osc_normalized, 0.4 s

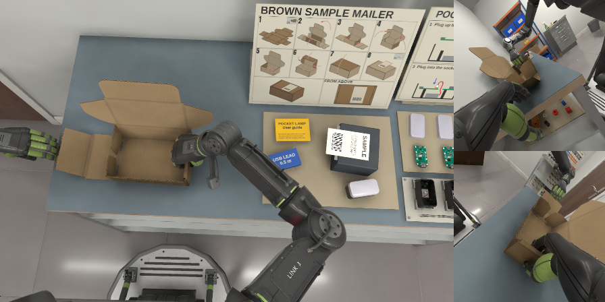R 439 -119 36, 1 -5 -100, 5 100 -5, 3, tips 16 42 121, 22 60 125, 4 61 124, -12 61 121, -28 80 109. L 456 307 19, -2 -39 -92, 4 92 -39, 72, tips 15 -4 125, 21 -90 126, 4 -91 125, -12 -91 122, -28 -92 107. Base. Camera 163 -228 1014, 31 1 -95, 2 -100 0

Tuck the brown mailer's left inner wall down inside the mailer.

[0.000, 0.000, 0.000, 0.000, 0.000, 0.000, 1.00, 0.000, 0.000, 0.000, 0.000, 0.000, 0.000, 0.000, 0.000, 0.000, 0.000, 0.000, 0.000, 0.000, 0.000, 0.000, -0.007, -0.066, 0.053, -0.031, -0.001, 0.000, -0.51, 0.000, 0.000, 0.000, 0.000, 0.000, 0.000, 0.000, 0.000, 0.000, 0.000, 0.000, 0.000, 0.000, 0.000, 0.000, 0.000, 0.000, 0.000]
